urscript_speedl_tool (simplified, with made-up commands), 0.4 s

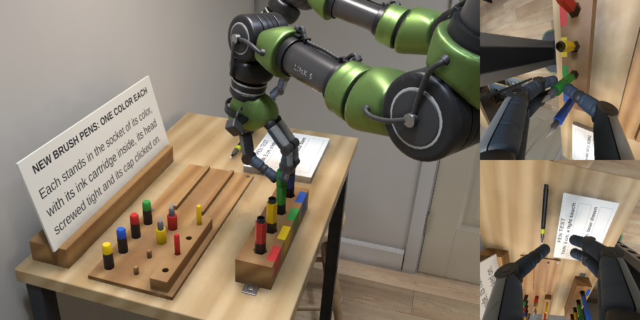R 55 446 1158, 0 100 -1, 100 0 -8, 30, tips 0 -24 145, 12 23 147, -12 23 146. L 71 468 833, 42 88 -23, -77 48 42, 9, tips 0 14 144, 12 -12 147, -12 -12 147. Base. Camera 585, 0 47 88, 100 -1 0

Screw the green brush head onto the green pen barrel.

right: speedl(in_tool([0.000, 0.000, 0.000, 0.00, 0.00, 0.00]), a=5)
right: rq_move(194)
right: set_thumb([0.000, 0.000, 0.000])
right: set_index([0.000, 0.000, 0.000])
right: set_middle([0.000, 0.000, 0.000])
left: speedl(in_tool([0.005, -0.003, -0.002, 0.00, -0.39, -0.73]), a=5)
left: rq_move(213)
left: set_thumb([0.000, 0.020, 0.003])
left: set_index([0.000, -0.022, 0.002])
left: set_middle([0.000, -0.021, 0.002])
set_base([0.000, 0.000, 0.000])
